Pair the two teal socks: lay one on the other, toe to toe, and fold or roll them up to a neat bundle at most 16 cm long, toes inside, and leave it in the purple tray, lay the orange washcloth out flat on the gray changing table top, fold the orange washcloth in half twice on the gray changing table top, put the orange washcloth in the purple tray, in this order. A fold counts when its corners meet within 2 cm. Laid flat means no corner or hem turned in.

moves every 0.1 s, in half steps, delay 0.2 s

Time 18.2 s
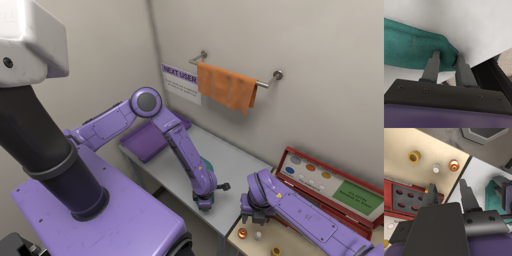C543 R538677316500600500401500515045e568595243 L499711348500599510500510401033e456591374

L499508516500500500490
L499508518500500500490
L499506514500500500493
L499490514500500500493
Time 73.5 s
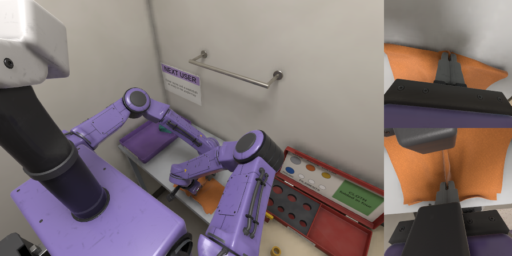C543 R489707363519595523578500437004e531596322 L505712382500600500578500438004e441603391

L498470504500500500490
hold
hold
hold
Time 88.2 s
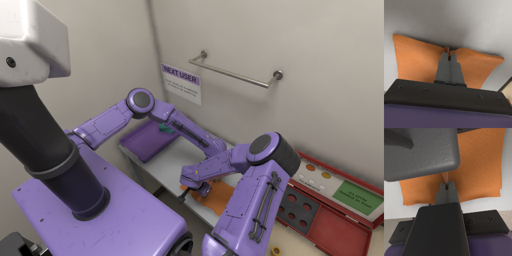C543 R498707360518596523579500438003e538594317 L512708377500600500579500439004e446601387

R567430441493508490500 L573426436492508490500e521482479
R575420432492508490500 L578418428492508490500e523484477
R571412436487508487500 L573408432489506487500
R559404445485506483500 L561400445487506485500
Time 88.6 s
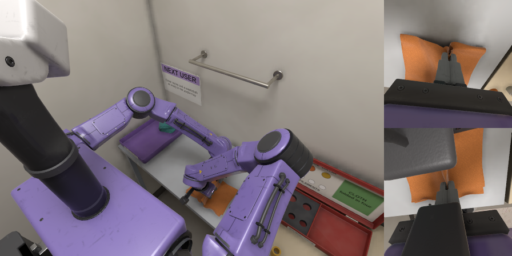C543 R506698353522595520577496436003e543585311 L520699369504600496577495436004e449599385

R538402464481504479500 L540400464483504479500
R515410483479502477500 L515410485481502477500
R483452515479502479500 L483452515481500479500
R450496543483500485500 L452496542485500485500
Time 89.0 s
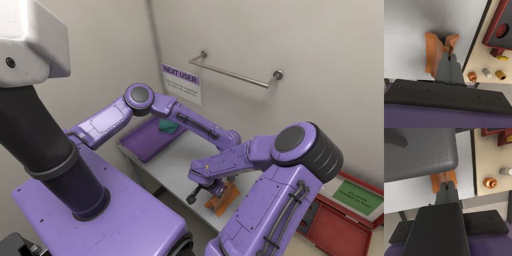C543 R514683346532594512574484435003e543572303 L528684362513599489574483435004e447594385

R423530568489500489500 L425530568490500491500
R408540583494500494500 L410542583e405524561
R400540589 L402540589496500496500e403522555
R397538591 L398538589e398524549
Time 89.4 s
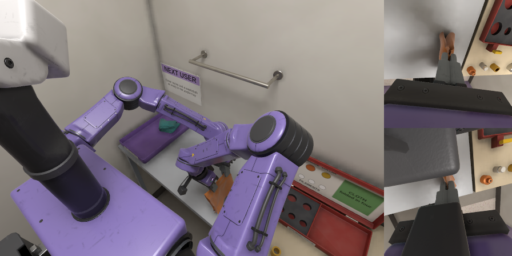C543 R503685356539592504572472436003e531575314 L517685372520596482573473437004e434594394

R396546589e419584564 L398546587
R398556587502498500500e429608558 L402558585
R410572579e444628547 L412572579
R421584570e454642534 L423584570
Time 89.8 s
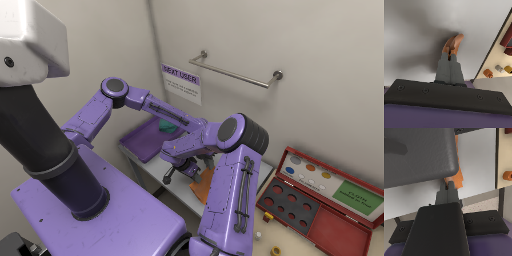C543 R489691368539592504572472436003e518587325 L504691384521596481572472437004e419598401

R439590555e459640522 L439590555e464534510
R452586542502500502512e464628510 L452586540500500502512e478548505
R469560526e478588501 L469560528
R483530515502500500518e488554499 L481530517500500500526
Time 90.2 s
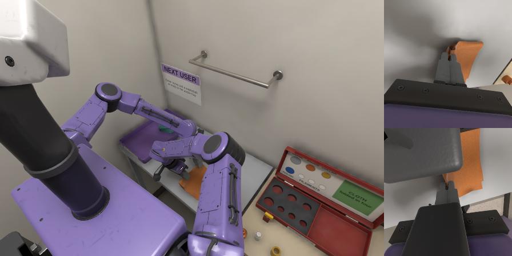C543 R478704378539592504572472437014e511609330 L493704394521596481573472437006e412605403

R492506508e498524498 L491504510
R494492506502500500505e504512498 L492490504502500500505
R489472511504500504500e514506497 L488470509504500504500
R489450513506500508503e532496494 L483452515506500508500
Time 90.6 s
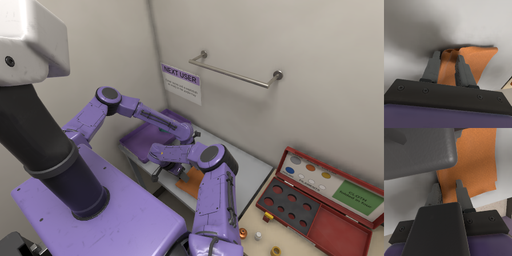C543 R476707380539592504572472436037e509615330 L490708396521596481573472437037e410607404

R504426498505500514500e564472489 L481448515506500508500
R531408474503500518503 L482456509506500508500
R559398449499500522500 L486468501
R579394430497500524500 L492478492504502506504
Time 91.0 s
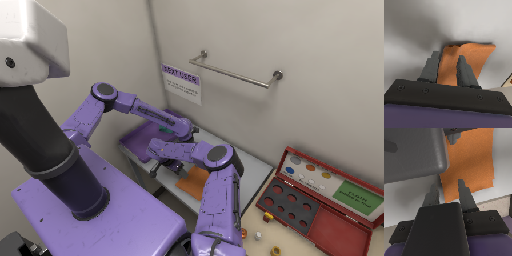C543 R477696379533594507574479436043e517613328 L487700398517597485574477436037e407602404

R590402419495500526500 L493484484504502506500
R596414413493500526503 L491490476506502508505
R601438407491500528500 L484494465508500508500
R605458403491500528500 L480496453511502511505
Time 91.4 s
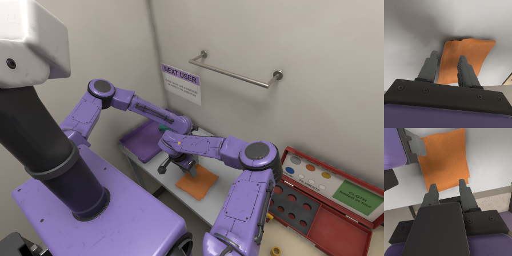C543 R488682369521598506576488436046e540603317 L486698397515598487574480435045e407598404

R609478400491502528500e621504356 L477498443513502513500
R603490403491502528500 L475500441513502515500
R576498426493500520500 L482500455
R544502456495500512500 L487500475
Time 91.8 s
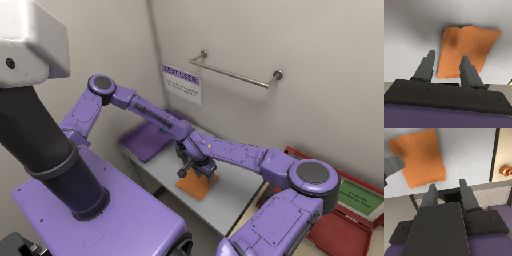C543 R507677353504600502577498436046e560601296 L482697388507600494574490434050e411593402

hold
hold
hold
hold
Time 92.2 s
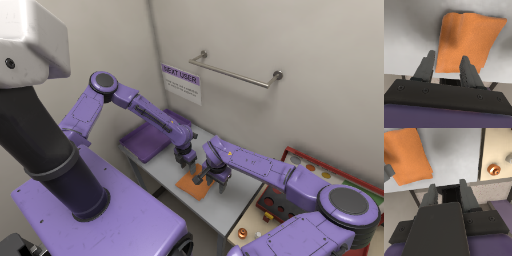C543 R510677349500600500577500437046e564602288 L481697386506600495574492433050e413591401

hold
hold
L500500500
L500500500
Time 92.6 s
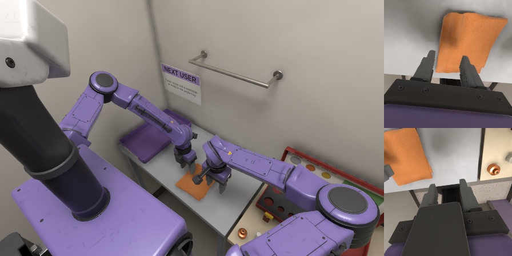C543 R510677349500600500577500436046e564602288 L481697385506600495574492433050e413591401

hold
R502500500 L502500498
hold
hold
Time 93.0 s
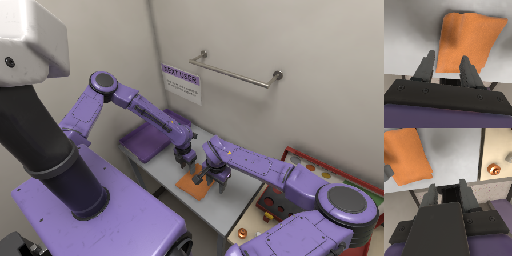C543 R510677349500600500577500436046e564602288 L481697385506600495574492433050e413591401

R500500500
hold
R498510494 L522500497502500502474
R491528484500502500500 L560500493504500504500
R487546477500504500500 L598506489506500506463e593522477
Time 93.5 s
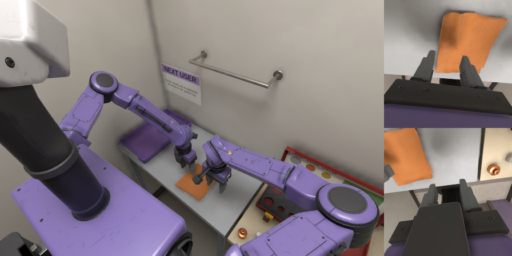C543 R510677349500600500577500436046e564602288 L482697385506600495574492433050e414591401

R485556473500506500500 L619516486506500506500
R486558471 L623528484506500506500
R485556473500506500500 L619540484504500506500
R487546477 L597538485504502504500
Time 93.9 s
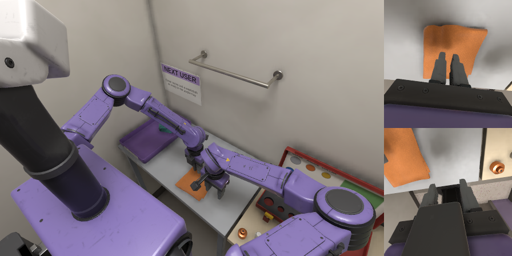C543 R508686345501600500575500434046e564606288 L500700384501600498574498433013e429596397

L564526491
R496514492
L510504499
hold
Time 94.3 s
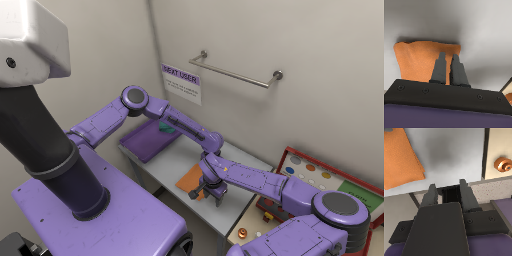C543 R507691342500600500574500433046e564609288 L510704382500600499574500433013e441602391

hold
R500500500
hold
hold
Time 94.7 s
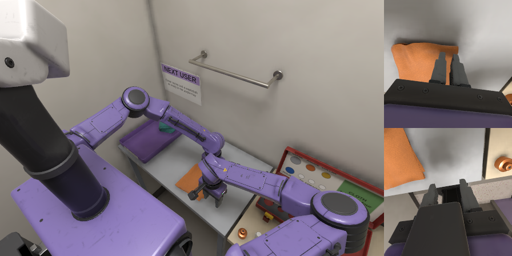C543 R507691342500600500574500433046e564609288 L510704382500600500574500433013e441602391

L500500502
hold
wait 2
L498516502
L498532502
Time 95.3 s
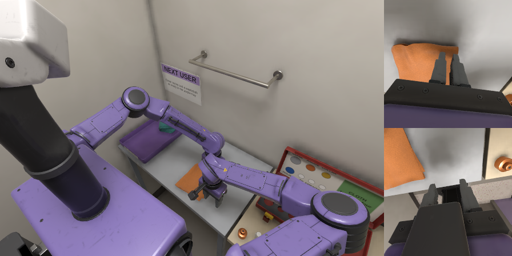C543 R507691342500600500574500433046e564609288 L510704382500600500574499433013e441602391

L498538502
L500530502
L504518504
L506508508
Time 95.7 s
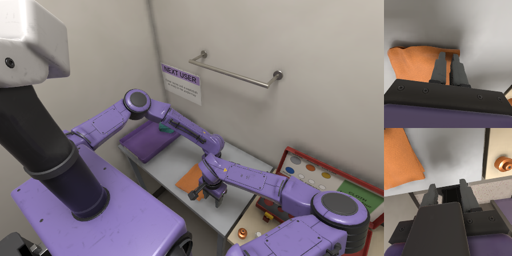C543 R507691342500600500574500433046e564609288 L510709383500600499574499433013e442605391

L508504510
L509502512
L511502511
L511500511
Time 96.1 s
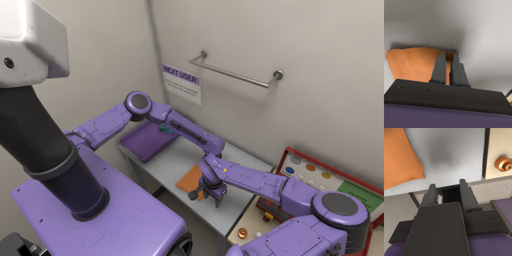C543 R507691342500600500574500433046e564609288 L511710384500600500574499433013e443607390

hold
hold
hold
hold
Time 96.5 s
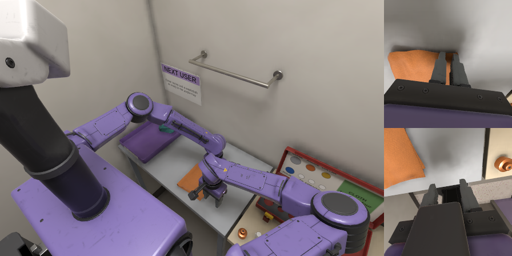C543 R507691342500600500574500433046e564609288 L513710385500600500574500433013e443608390

R505536518500500498516
R508570534502500496530
R510596546502500494500e474550543
R510594546502500494500e472552541
R508568534e479542527
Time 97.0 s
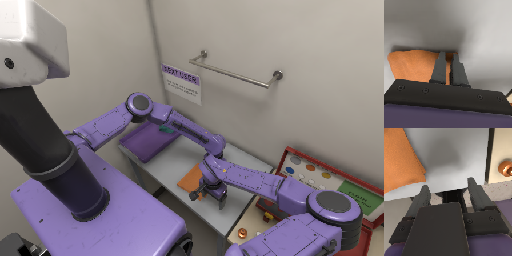C543 R508701347503600500574498433076e562613292 L513710385500600500574500433013e443608390

R503538518
R500516508502500498500
hold
hold
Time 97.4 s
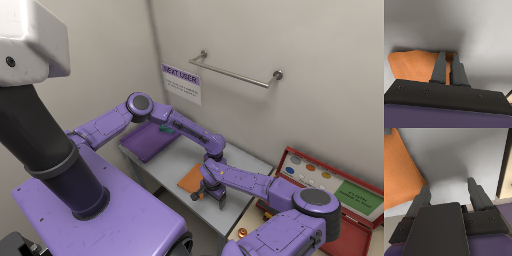C543 R508707350504600501574497433076e560618295 L513710385500600500574499433013e443607390

hold
R500500500
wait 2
R498498500
hold
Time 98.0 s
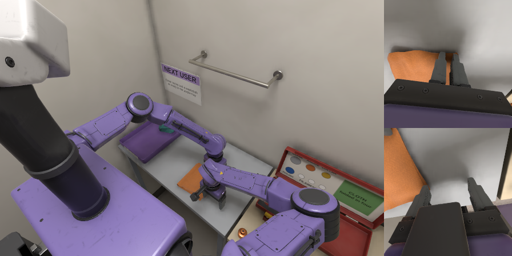C543 R508707351505600501574497433076e560618295 L513710385500600500574499433013e443608390

hold
R500514500
R500528500
R500534500
R500526500
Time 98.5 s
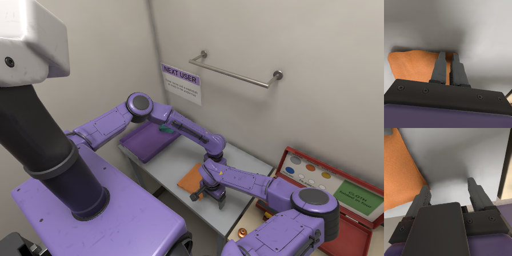C543 R508709351505600501574497433076e559619296 L513710385500600500574499433013e443608390

R496516496
R494508492
R492508490
R491508488
